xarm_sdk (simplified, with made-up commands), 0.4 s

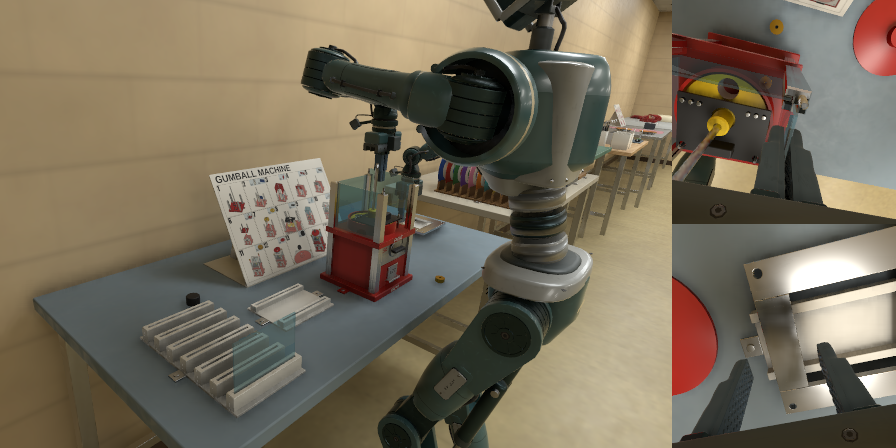R 492 -417 790, 1 0 -100, -1 -100 0, 56. L 399 -75 992, -1 0 -100, -1 -100 0, 2. Base. Camera -232 909 1255, 58 -74 -33, -77 -63 6
right.set_servo_cartesian([492.5, -416.6, 789.6, 179.9, -0.4, -0.3])
right.set_gripper_position(436)
left.set_servo_cartesian([398.6, -75.0, 991.7, -180.0, 0.4, -0.4])
left.set_gripper_position(19)
base.move(0.0, 0.0, 0.0)

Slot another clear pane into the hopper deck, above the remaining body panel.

right.set_servo_cartesian([492.3, -416.4, 789.3, 180.0, -0.4, -0.3])
left.set_servo_cartesian([398.7, -74.9, 973.7, -180.0, 0.4, -0.3])
left.set_gripper_position(3)
